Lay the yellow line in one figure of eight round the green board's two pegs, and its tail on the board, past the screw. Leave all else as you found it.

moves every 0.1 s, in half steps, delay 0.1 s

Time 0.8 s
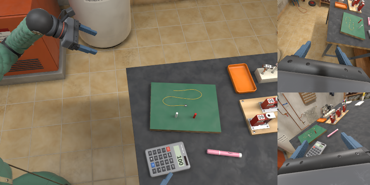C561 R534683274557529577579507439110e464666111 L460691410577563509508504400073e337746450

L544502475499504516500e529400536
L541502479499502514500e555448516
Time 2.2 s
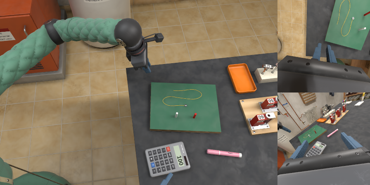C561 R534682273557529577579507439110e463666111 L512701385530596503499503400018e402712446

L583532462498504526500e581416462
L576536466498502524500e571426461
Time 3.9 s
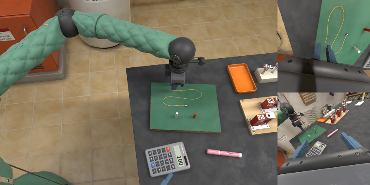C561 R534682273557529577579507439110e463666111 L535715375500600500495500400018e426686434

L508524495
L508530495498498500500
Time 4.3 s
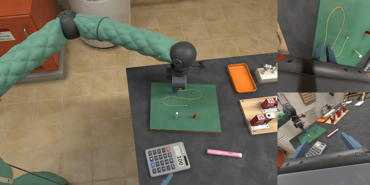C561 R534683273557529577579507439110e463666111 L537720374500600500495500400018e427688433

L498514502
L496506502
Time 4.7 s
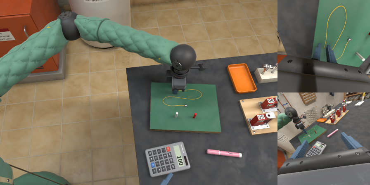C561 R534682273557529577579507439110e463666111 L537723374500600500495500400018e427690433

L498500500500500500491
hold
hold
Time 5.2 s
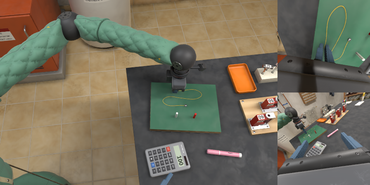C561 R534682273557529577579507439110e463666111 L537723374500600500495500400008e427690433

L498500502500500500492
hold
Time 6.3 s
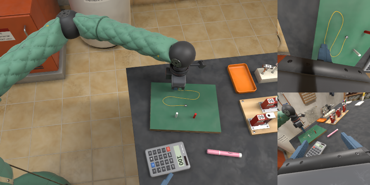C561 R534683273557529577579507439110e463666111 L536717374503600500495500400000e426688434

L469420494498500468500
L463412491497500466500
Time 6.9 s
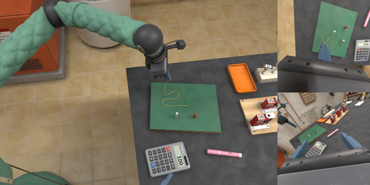C561 R534682273557529577579507439110e463666111 L526692371539592498495500400000e411683444

L454416479497500464500e459488521
L454418475497500464500e459488521
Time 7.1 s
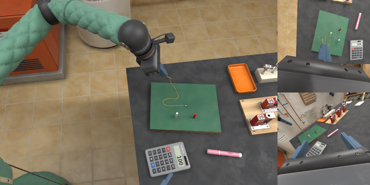C561 R534682273557529577579507439110e463666111 L521683369550586498495500400000e406681447

L454416471497500462500e465492517
L455420467497500464500e473490512
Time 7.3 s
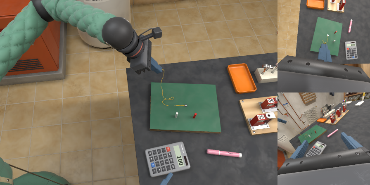C561 R534682273557529577579507439110e463666111 L517674366562579497495500400000e401679449

L459424461497500464500
L466432454497500466500
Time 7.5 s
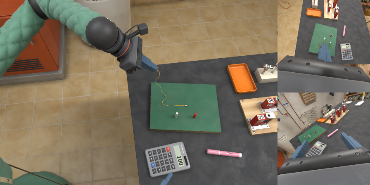C561 R534682273557529577579507439110e463666111 L512666362572570497496500400000e397678451

L474448450498502472500
L487466457498502480500
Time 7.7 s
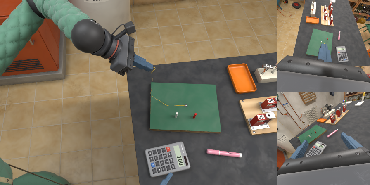C561 R534682273557529577579507439110e463666111 L509660357579561496495500400000e396677451

L496482468499500486500
L497492482499500492500
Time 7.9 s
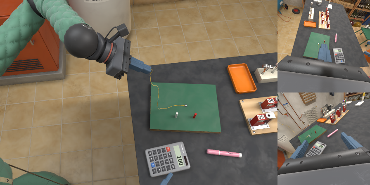C561 R534682273557529577579507439110e463666111 L508657353583556496495500400000e397677451

hold
hold
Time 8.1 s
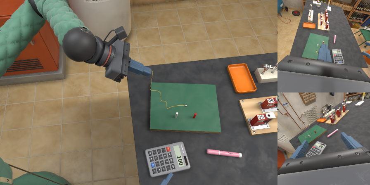C561 R534683273557529577579507439110e463666111 L508657352584554496495500400000e398677450

hold
hold
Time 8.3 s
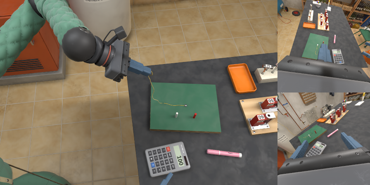C561 R534682273557529577579507439110e463666111 L508656352584553496495500400000e398677450

hold
hold
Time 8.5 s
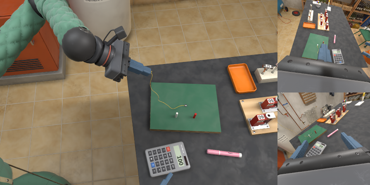C561 R534682273557529577579507439110e463666111 L508656352584554496495500400000e398677450

L500498498
hold
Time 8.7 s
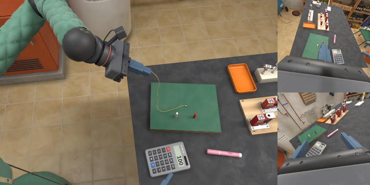C561 R534682273557529577579507439110e463666111 L508656352584554496495500400000e398677450

hold
hold
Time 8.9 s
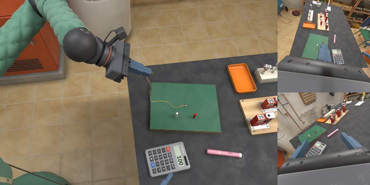C561 R534682273557529577579507439110e463666111 L508657351584554495495500400000e399677450

hold
hold
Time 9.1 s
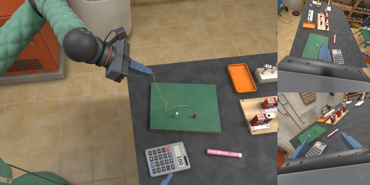C561 R534682273557529577579507439110e463666111 L508657351584554495495500400000e399677450

hold
L496498480
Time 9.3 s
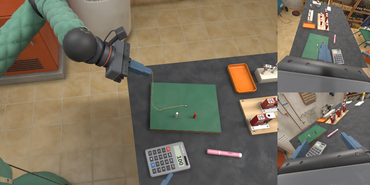C561 R534682273557529577579507439110e463666111 L508657351584554495495500400000e399677450

L499500456
L507500427e566492465
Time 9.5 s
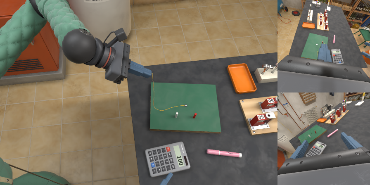C561 R534682273557529577579507439110e463666111 L508657349584553495495500400000e400677450

R498498498 L517502410e583486452
L541502409e594488441
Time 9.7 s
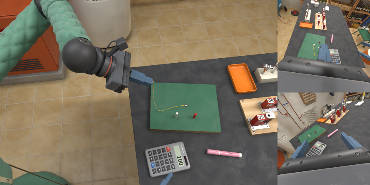C561 R534683273557529577579507439110e463666111 L510657341584554495495500400000e406676446

L564502419
L589504451
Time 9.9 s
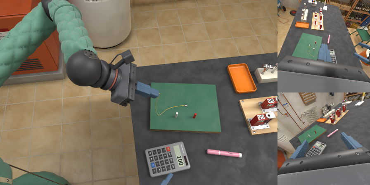C561 R534682273557529577579507439110e463666111 L515657331584554496495500400000e415673441

L599504484
R496496504 L596506527e528514478
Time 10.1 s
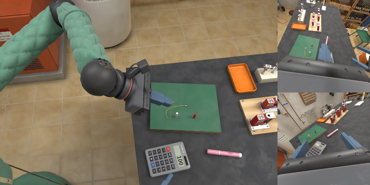C561 R534683273557529577579507439110e463666111 L525658327584554496495500400000e424673435

L584508556
L568514583
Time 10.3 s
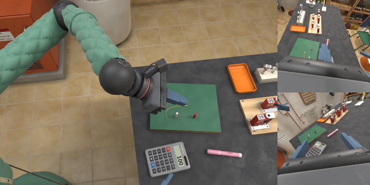C561 R534683273557529577579507439110e463666111 L535659330584554496495500400000e427674432

L553526596500500500500
L545536597
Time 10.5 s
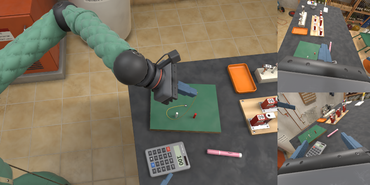C561 R534683273557529577579507439110e463666111 L542662338584554495495500400000e426677433

L547544593500500502500
L556556574e492534507
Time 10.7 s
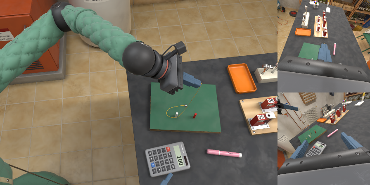C561 R534682273557529577579507439110e463666111 L547666348584555496495500400000e422680436

R498496500 L564564551500500502500e508534493
L567574517500498504500e530536478
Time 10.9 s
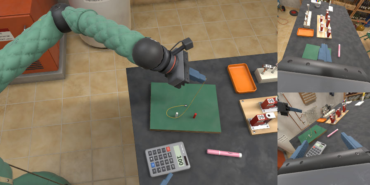C561 R534682273557529577579507439110e463666111 L554672355583556495495500400000e420683438

L567578487e549534462
L554568450500500502500e557532454
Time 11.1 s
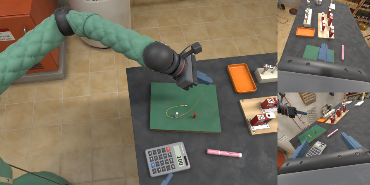C561 R534682273557529577579507439110e463666111 L561681356582557496495500400000e423686436

L534558425500500502500
L501540406500500502500
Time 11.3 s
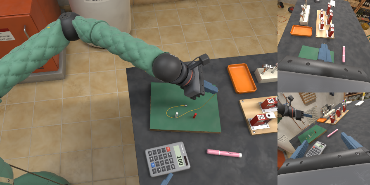C561 R534682273557529577579507439110e463666111 L567688350581558496495500400000e427689432

L469532406
R496496502 L434516421
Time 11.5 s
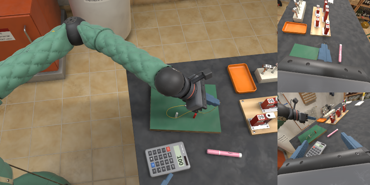C561 R534683273557529577579507439110e463666111 L566693340581559496495500400000e433692428

L410506453e491506509
L401500495
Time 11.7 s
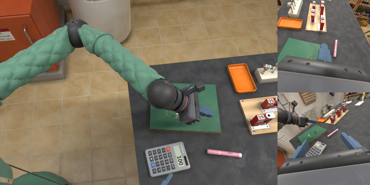C561 R534683273557529577579507439110e463666111 L559694333581558496495500400000e434693426

L407500537
L435506575
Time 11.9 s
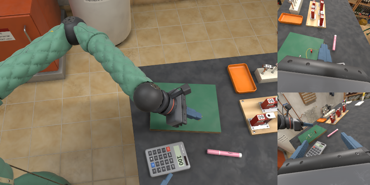C561 R534682273557529577579507439110e463667111 L549695333581558496495500400000e430693430

L471520596500500502500e432514549
L502536602500500504500e439518541
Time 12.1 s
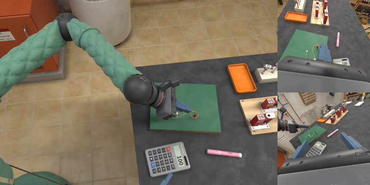C561 R534682273557528577579507439110e463666111 L543696341581558496495500400000e423694436

L520548599500500504500e452522530
L521560597500500504500e456530525
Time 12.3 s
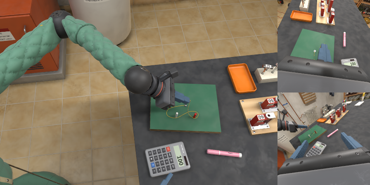C561 R534682273557529577579507439110e463666111 L544700351580559496495500400000e416695441

R498498500 L513562593e454528526
L494560581500500502500
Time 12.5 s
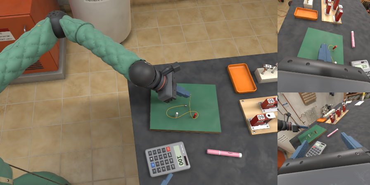C561 R534683273557529577579507439110e463666111 L547707361580561496495500400000e411698444

L477562562500500504500
L473548540
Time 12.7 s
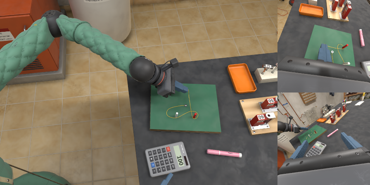C561 R534683273557529577579507439110e463666111 L546714369579561496495500400000e405700447

L478534524
L489514509
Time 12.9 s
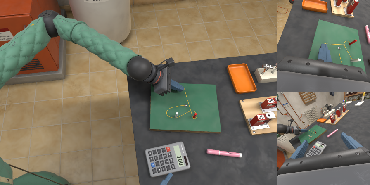C561 R534682273557529577579507439110e463666111 L543719373578562496495500400000e400702449

hold
hold
